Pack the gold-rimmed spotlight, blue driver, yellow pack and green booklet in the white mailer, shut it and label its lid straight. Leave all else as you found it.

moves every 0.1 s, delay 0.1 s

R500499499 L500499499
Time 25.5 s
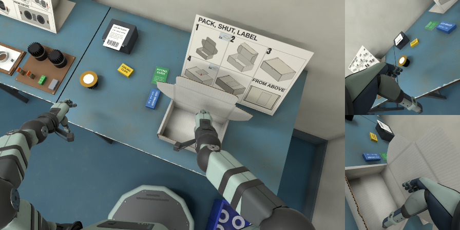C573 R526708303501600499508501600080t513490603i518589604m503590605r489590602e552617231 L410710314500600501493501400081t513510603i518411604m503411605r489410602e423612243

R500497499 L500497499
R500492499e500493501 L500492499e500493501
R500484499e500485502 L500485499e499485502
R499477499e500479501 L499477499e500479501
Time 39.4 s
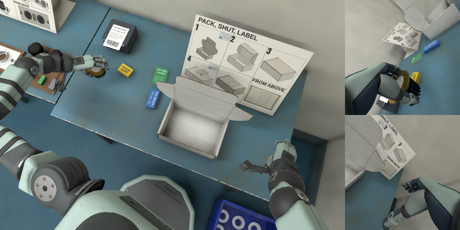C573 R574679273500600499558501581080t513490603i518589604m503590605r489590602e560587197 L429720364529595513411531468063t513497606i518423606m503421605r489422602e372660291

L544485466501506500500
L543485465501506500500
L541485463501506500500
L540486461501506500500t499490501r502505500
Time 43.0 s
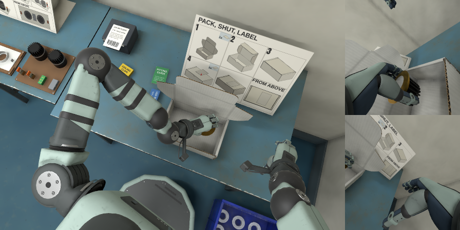C573 R574679273500600499558501581080t513490603i518589604m503590605r489590602e560587197 L534721305528595512413530461063t513498606i518423606m503421605r489422602e452640327

L500533499
L500526499500500499500
L500518499
L499508499
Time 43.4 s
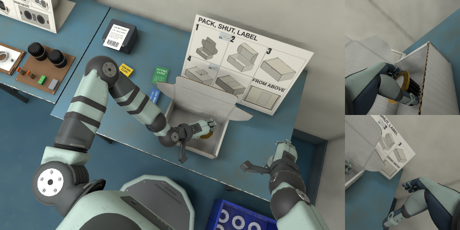C573 R574679272500600499558501581080t513490603i518589604m503590605r489590602e560587197 L534734305528595512413531461063t513498606i518423606m503421605r489422602e455650327

L499502499
hold
hold
Lt500495500i500504500m500502500r500503501
Lt499500500i500501500m500501500r500500501
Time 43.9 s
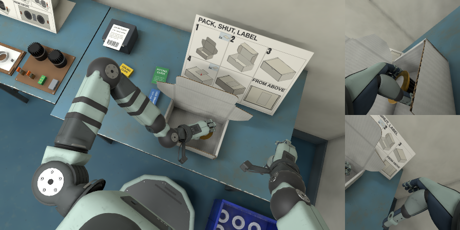C573 R574679272500600499558501581080t513490603i518589604m503590605r489590602e560587197 L534735305528595512413531461063t513498606i518423606m503421605r489422602e455651327

Lt500501500i500499500m500499500r500499500
hold
Lt500499500i500499500m500498500r500499499
Lt500499500i500499500r500499500
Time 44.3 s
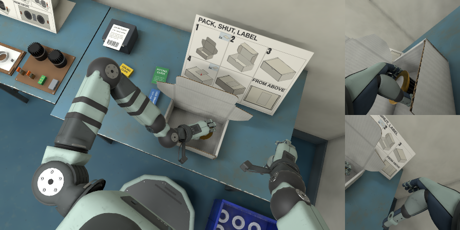C573 R574679272500600499558501581080t513490603i518589604m503590605r489590602e560587197 L534735305528595512413531461068t513501606i518421606m503420606r489421602e455651327

Lt500504499i500495500m500494500r500494500
Lt500513496i500489498m500489499r501489499
Lt499520492i500487496m500487497r501486497
Lt500514494
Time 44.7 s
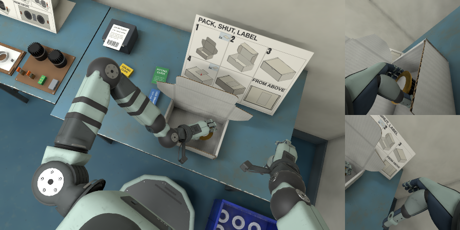C573 R574679272500600499558501581080t513490603i518589604m503590605r489590602e560587197 L534735305528595512413531461079t513505604i518415605m503413605r489414602e455651327

Lt500505497i500495497r500495498
Lt502499501
L496492500501502501500
L490477500502505502500e484481503
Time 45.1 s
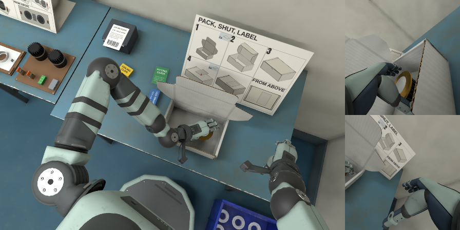C573 R574679272500600499558501581080t513490603i518589604m503590605r489590602e560587197 L534735305528595512413531461081t513518599i518406601m503405603r490404599e455651327

L481466501503507503500t500499500e472470504
L468463502504509504500t499500499e461466502
L459466505504510504500e450468499
L453472506504510504500e441476495
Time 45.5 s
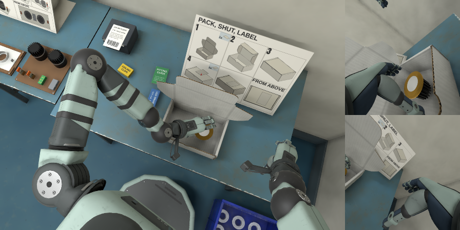C573 R574679272500600499558501581080t513490603i518589604m503590605r489590602e560587197 L526724306526596514409529470081t514516600i518405601m503404603r490404599e445641328

L450479508504510505500t499500500e435484490
L449485510504511506500e431492484
L450491513502512506500e429500478
L450498517501513507500e435507474
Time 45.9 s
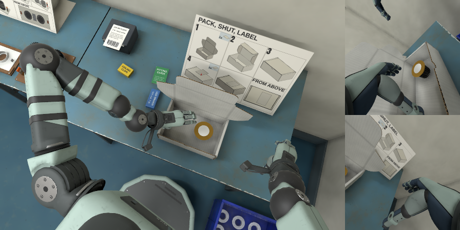C573 R574679272500600499558501581080t513490603i518589604m503590605r489590602e560587197 L506714310521596516404524486081t513516600i518405601m503404603r490404599e417633325

L453505523499514508500e447511474
L456511528497515509500e463512479
L459516531495515510500
L463518532494515509500
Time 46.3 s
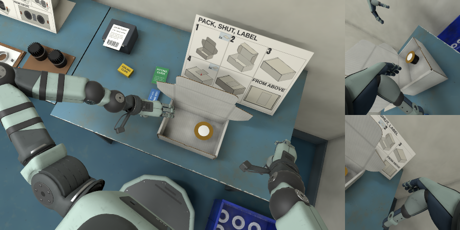C573 R574679272500600499558501581080t513490603i518589604m503590605r489590602e560587197 L486716319514598511401513506081t513516600i518405601m503404603r490404599e394638314

L470521530494516509500
L477525524495516509500
L485521515496513507500
L494511506
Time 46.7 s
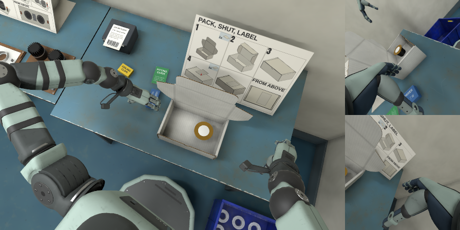C573 R574679273500600499558501581080t513490603i518589604m503590605r489590602e560587197 L473725332503600502404502528081t513516600i518405601m503404603r490404599e397636316

hold
hold
hold
L500499499
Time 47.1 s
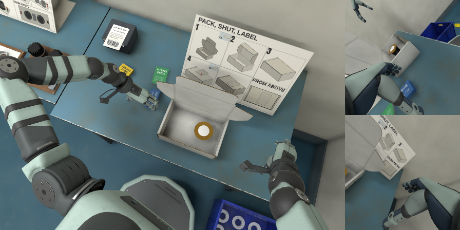C573 R574679273500600499558501581080t513490603i518589604m503590605r489590602e560587197 L471728333500600500406500533081t513516600i518405601m503404603r490404599e401636318

L501501500t500499501i500501501m500503501r500502501
L506511500t500496503i500505503m500507503r500506503
L511520502t500493504i500508504m500510503r500509503
L512521506t500490503i500510503m500511501r500510502
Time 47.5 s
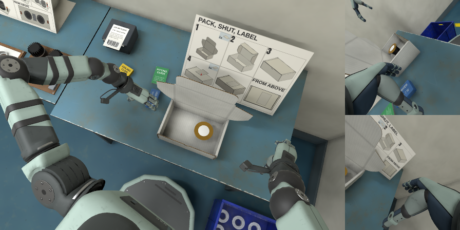C573 R574679273500600499558501581080t513490603i518589604m503590605r489590602e560587197 L472730334500600500406500533081t512515601i518406602m503407604r490406600e402636319

L511516511t500489502i500511502m500505500
L510512514t500491501m500504500r500505500
L510511514t500496500i500504500m500504500r500505500
L510511514t500498500i499500500m500501500
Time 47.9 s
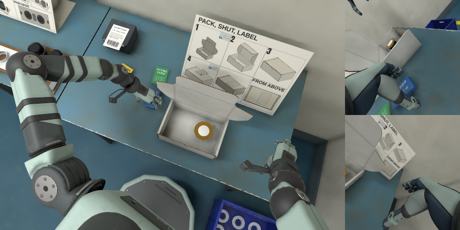C573 R574679273500600499558501581080t513490603i518589604m503590605r489590602e560587197 L477737338500600500406500533072t513503604i518420606m503417605r490417602e411639324

L509510514t500492501i500504500m500502500
L506506509t500498500i500501500m500501500
Lt500501500m500502500
Li500498500
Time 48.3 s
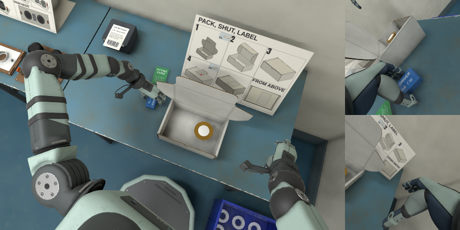C573 R574679273500600499558501581080t513490603i518589604m503590605r489590602e560587197 L481742344500600500406500533063t513497605i518423606m503420605r490420602e417643326

Li500499500
hold
hold
Lt500498500i500503500m500503500r500503500
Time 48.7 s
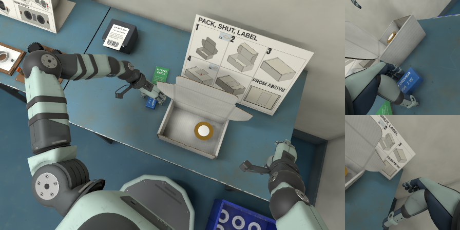C573 R574679273500600499558501581080t513490603i518589604m503590605r489590602e560587197 L481742344500600500406500533067t512500605i518421606m503421605r490420602e418643326

Lt500494500i500506500m500507500r500507500
Lt500491500i500509500m500510500r500510500
Lt500489500i500510500m500511500r500511500
Lt500490500i500511500m500511500r500511500
Lt500490500i500507500m500505500r500505500
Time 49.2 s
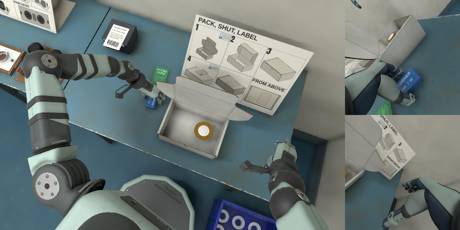C573 R574679273500600499558501581080t513490603i518589604m503590605r489590602e560587197 L481742344500600500406500533048t513491605i518430606m503431605r490431602e418643326

Lt500497500i500505500m500505500r500505500
Lm500501499r500505500
Lt501491498i500507499m500504499r500505500
Lt501481496i500510498m500505499r500502499
